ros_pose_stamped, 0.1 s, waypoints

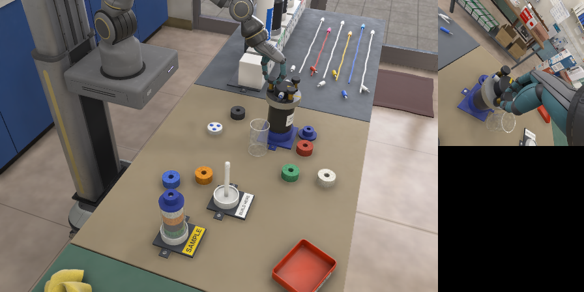R 565 2 202, -2 -1 -100, 99 -13 -2, 17, tips 13 25 104, 17 55 106, 3 54 105. Base. Camera 777 -1001 830, -26 70 -66, 93 36 1
pose: {position: {x: 0.5647, y: 0.0018, z: 0.2019}, orientation: {x: -0.753, y: -0.658, z: 0.010, w: 0.002}}
gripper: {position: 0.0169}
thumb: {thumb_x: 0.0131, thumb_y: 0.0252, thumb_z: 0.1041}
index: {index_x: 0.0174, index_y: 0.0553, index_z: 0.1055}
middle: {middle_x: 0.0028, middle_y: 0.0541, middle_z: 0.1052}
base: {forward: 0.0000, left: 0.0000, turn_left: 0.000}

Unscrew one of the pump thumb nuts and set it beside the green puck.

pose: {position: {x: 0.5666, y: 0.0025, z: 0.2019}, orientation: {x: -0.378, y: -0.926, z: 0.004, w: 0.002}}
gripper: {position: 0.0024}
thumb: {thumb_x: 0.0142, thumb_y: 0.0379, thumb_z: 0.1001}
index: {index_x: 0.0170, index_y: 0.0442, index_z: 0.1023}
middle: {middle_x: 0.0033, middle_y: 0.0504, middle_z: 0.1038}
base: {forward: 0.0005, left: 0.0006, turn_left: 0.000}
